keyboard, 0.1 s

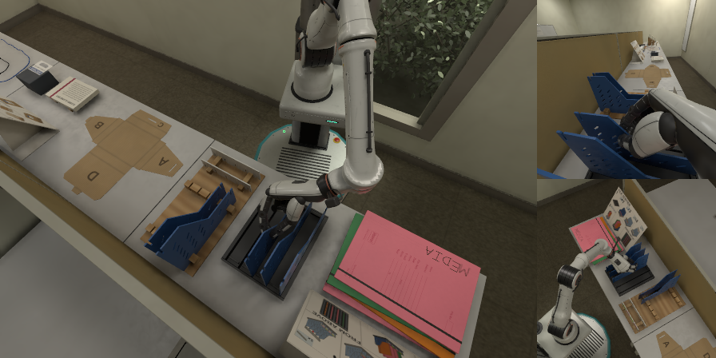R -29 707 244, -39 75 -54, -82 -1 58, 0, tips 21 56 176, 33 76 177, 9 77 178, -14 61 79, -31 60 72. Base. Camera 874, -4 86 50, 100 5 0

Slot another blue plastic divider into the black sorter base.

> thumb -1 -10 3 index 1 4 2 middle 1 4 2
